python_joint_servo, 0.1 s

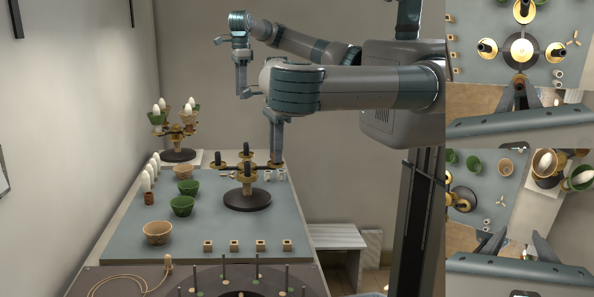R joints 120 67 -99 122 -71 100 -123, 461 -370 294, 0 0 -100, -2 -100 0, 70. L joints 95 15 -90 121 -86 89 -73, 432 -16 164, 0 0 -100, 1 -100 0, 28. Torso joints 740. Base. Camera 760 1056 564, -15 -94 -31, -99 17 -3
right.servo_j([2.086, 1.175, -1.723, 2.126, -1.236, 1.738, -2.153])
right.gripper.move(0.070)
left.servo_j([1.652, 0.258, -1.569, 2.117, -1.498, 1.551, -1.277])
left.gripper.move(0.028)
torso.move(0.740)
base.move(0.000, 0.000, 0.000)

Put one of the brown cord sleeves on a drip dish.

right.servo_j([2.086, 1.175, -1.723, 2.125, -1.236, 1.738, -2.154])
left.servo_j([1.650, 0.258, -1.570, 2.116, -1.498, 1.551, -1.279])
left.gripper.move(0.042)
